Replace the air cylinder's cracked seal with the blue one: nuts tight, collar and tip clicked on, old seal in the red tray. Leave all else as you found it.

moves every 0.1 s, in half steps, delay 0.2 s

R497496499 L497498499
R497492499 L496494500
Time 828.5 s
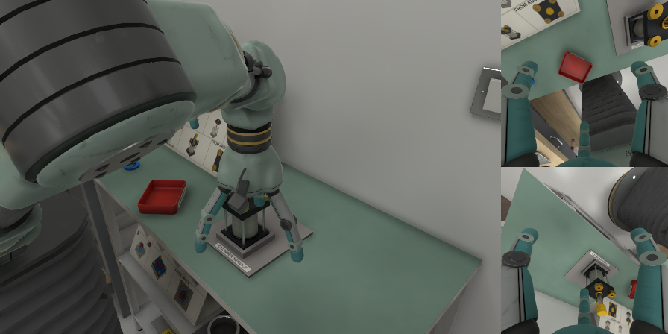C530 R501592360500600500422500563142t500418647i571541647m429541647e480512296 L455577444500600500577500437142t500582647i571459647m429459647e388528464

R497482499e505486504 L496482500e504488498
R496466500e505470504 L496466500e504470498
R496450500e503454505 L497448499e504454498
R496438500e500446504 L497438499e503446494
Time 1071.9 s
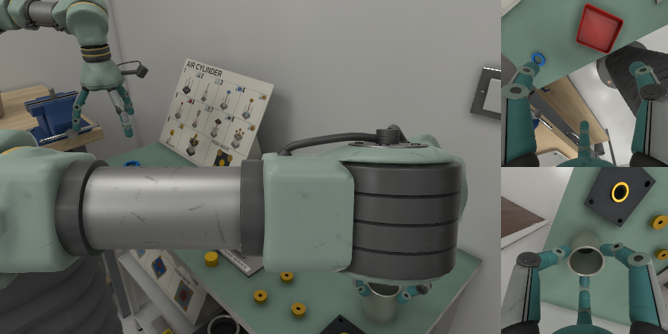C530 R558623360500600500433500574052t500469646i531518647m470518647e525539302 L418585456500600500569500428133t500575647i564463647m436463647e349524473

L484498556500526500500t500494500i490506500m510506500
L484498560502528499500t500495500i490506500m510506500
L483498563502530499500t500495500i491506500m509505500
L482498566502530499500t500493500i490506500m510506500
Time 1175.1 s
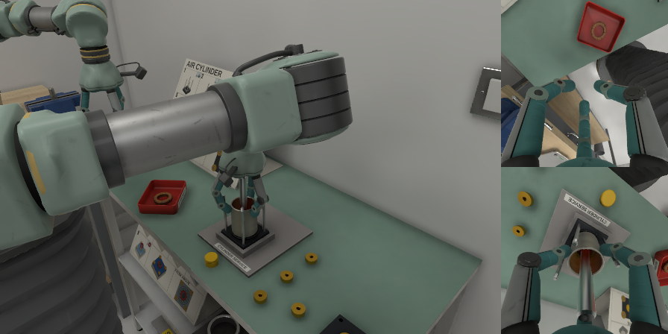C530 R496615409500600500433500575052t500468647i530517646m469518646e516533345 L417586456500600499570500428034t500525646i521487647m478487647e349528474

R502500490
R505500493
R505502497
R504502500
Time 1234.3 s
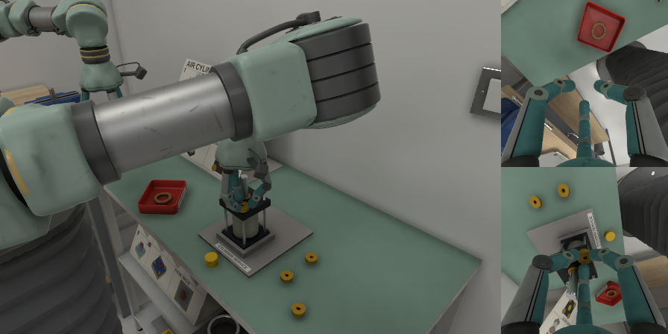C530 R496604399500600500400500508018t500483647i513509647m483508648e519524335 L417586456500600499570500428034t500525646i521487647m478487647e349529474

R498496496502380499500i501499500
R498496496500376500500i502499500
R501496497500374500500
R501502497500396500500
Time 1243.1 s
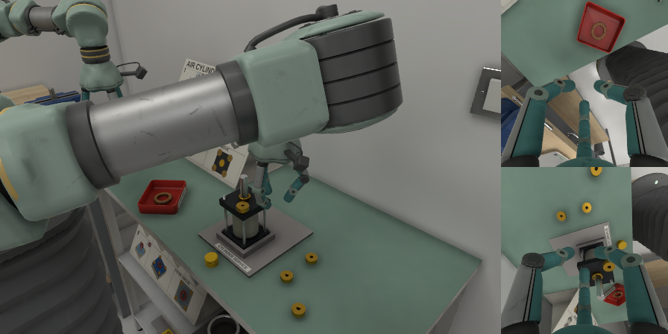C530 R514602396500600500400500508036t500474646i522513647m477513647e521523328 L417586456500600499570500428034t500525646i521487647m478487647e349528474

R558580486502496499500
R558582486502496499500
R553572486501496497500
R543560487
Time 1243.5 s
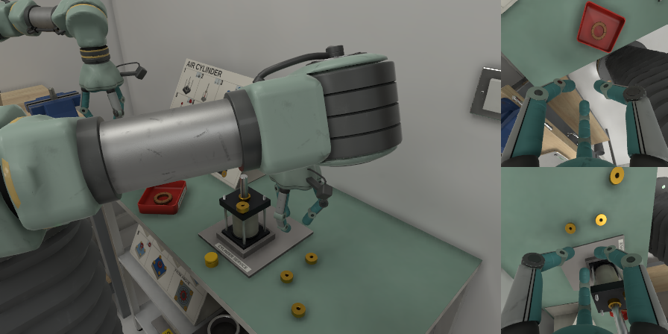C530 R524616394499600500400499506036t500474646i522513647m477513647e522532327 L417586456500600499570500428034t500525646i521487647m478487647e349528474

R531544490
R519528492500498500500
R512514496
hold
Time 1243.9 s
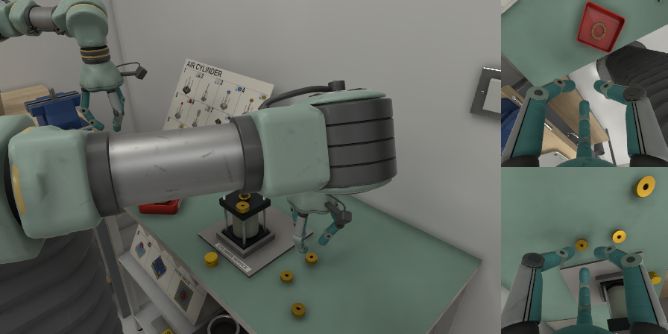C530 R531626392500600500400500504036t500474646i522513647m477513647e523539327 L417586456500600499570500428034t500525646i521487647m478487647e349528474

R501502497
hold
hold
R499496498
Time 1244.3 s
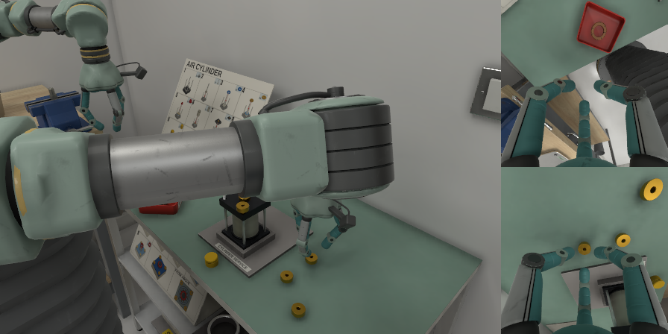C530 R531627392500600500400500504036t500474646i522513647m477513647e522539327 L417586456500600499570500428034t500525646i521487647m478487647e349528474

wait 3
R499504498
R499512498
R499526498
R499536498
R498538496
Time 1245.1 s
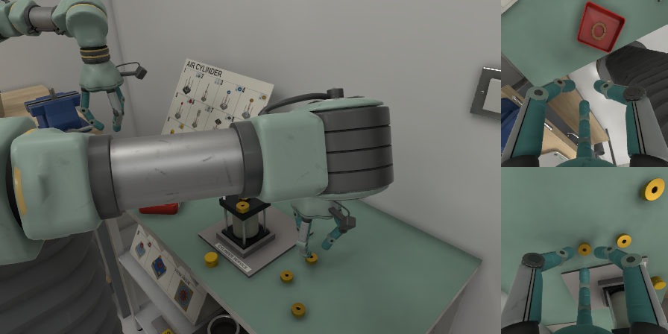C530 R531628392500600500400500504036t500474646i522513647m477513647e522541328 L417586456500600499570500428034t500525646i521487647m478487647e349528474

R497532499
R497522499
R497514499
R499506498
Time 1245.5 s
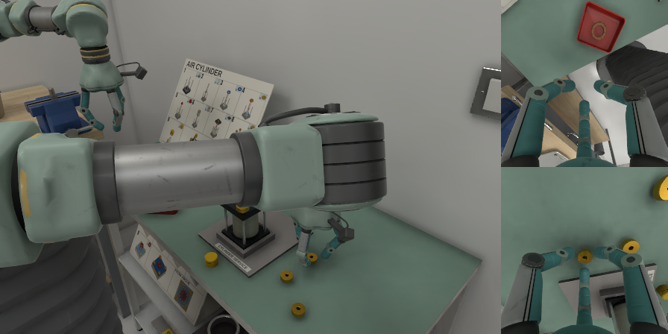C530 R531635392500600500400500504036t500474646i522513647m477513647e522545329 L417586456500600499570500428034t500525646i521487647m478487647e349528474

R498502496
R498500496
hold
hold
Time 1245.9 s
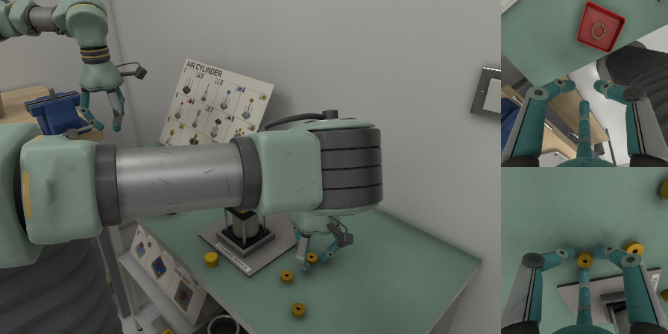C530 R531637392500600500400500504035t500474646i522513647m477513647e522546329 L417586456500600499570500428034t500525646i521487647m478487647e349528474

Rm501500500
Rt500503501i496498500m504498500
Rt500504501i495497500m505497500
Rt500504500
Rt500506500i495497500m505497500
Rt500506500i495497500m505497500
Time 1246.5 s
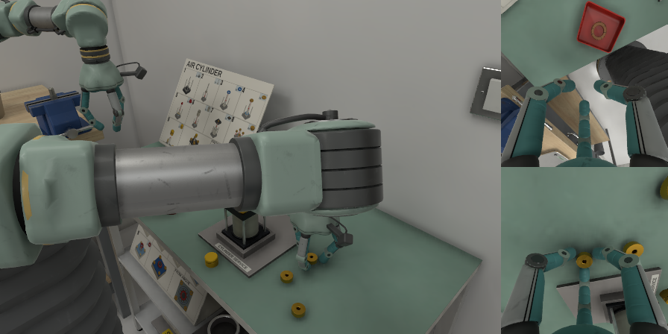C530 R531637392500600500400500504027t500477647i518510647m481511647e522546329 L417586456500600499570500428034t500525646i521487647m478487647e349528474

Rt500505500i498499500
Rt500503499i496498498m504498498
Rt500506496i490495495m509495495
R499500498t500510495i485492492m514492492
Rt500511495i485492492m514492492
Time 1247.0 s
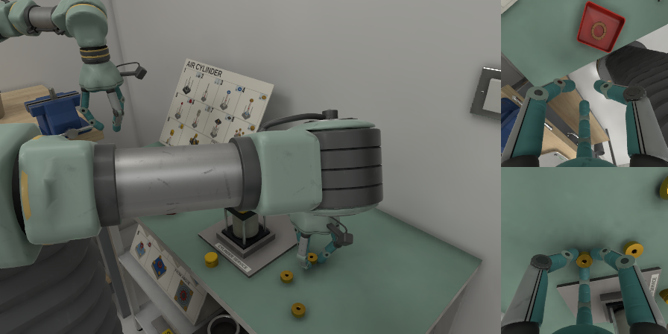C530 R531637392500600500400500504022t500481647i517509647m483510647e522546329 L417586456500600499570500428034t500525646i521487647m478487647e349528474

R499496498
R497486499
R496472500
R491452505
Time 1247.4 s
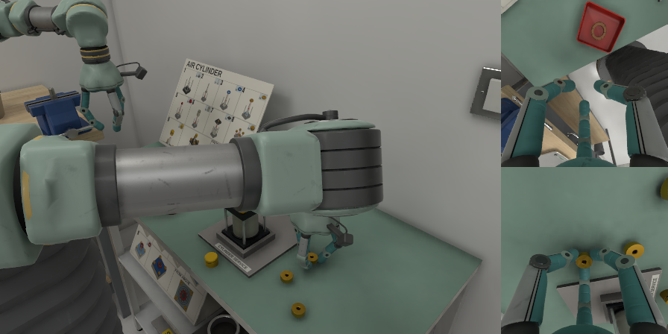C530 R531637392500600500400500504020t500481646i515509646m484509646e522546329 L417586456500600499570500428034t500525646i521487647m478487647e349528474

R485436510502502499500
R476426519500504500500
R469426523500506500500
R465426527
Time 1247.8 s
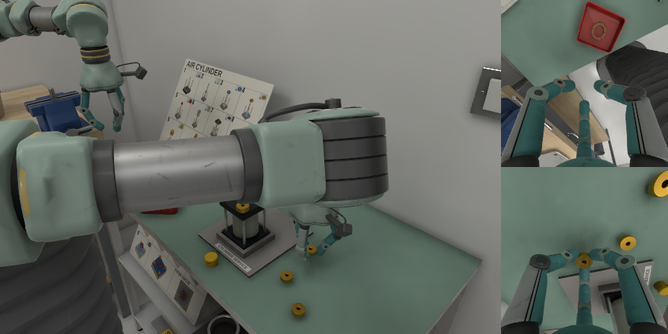C530 R530629393500600500400500504020t500481646i515509646m484509646e522540328 L417586456500600499570500428034t500525646i521487647m478487647e349528474

R462426531500506500500
R456416537500506500500
R449408540500508500500
R447406541500508500500
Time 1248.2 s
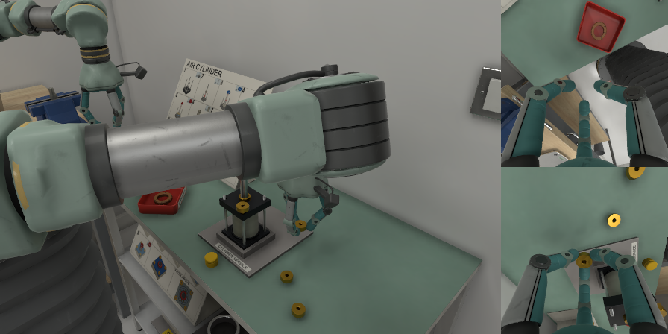C530 R524616399500600500400500508020t500481646i515509646m484509646e521532332 L417586456500600499570500428034t500525646i521487647m478487647e349528474

R449412540500508500500
R451422537500506500500
R455428535500506500500
R456436537500506500500
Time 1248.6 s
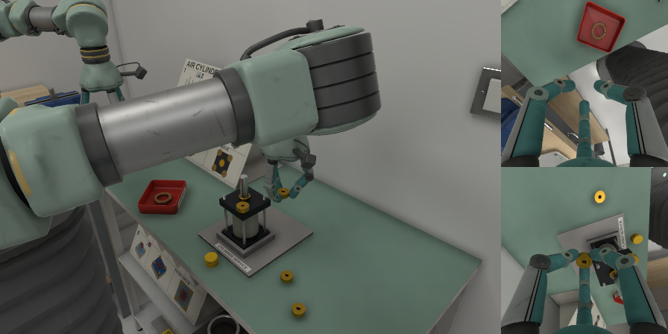C530 R515600406501600500401501513020t500481646i515509646m484509646e518523338 L417586456500600499570500428034t500525646i521487647m478487647e349528474

R452446538501506502500
R452462538499506503500
R455476535500504500500e474486545
R459490530500504500500e476492544
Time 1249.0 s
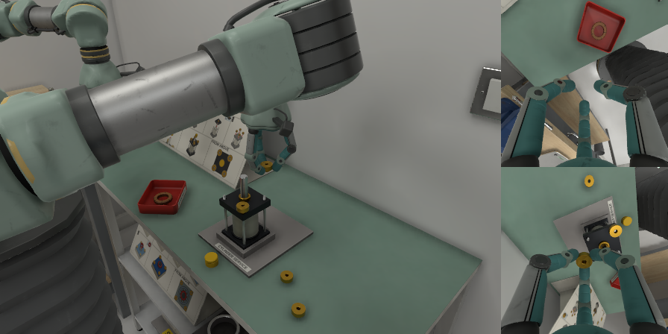C530 R506590413500600500401500516020t500481646i515509646m484509646e514517344 L417586456500600499570500428034t500525646i521487647m478487647e349528474

R465500527500504500500
R474512518500504500500
R481526512
R491536505
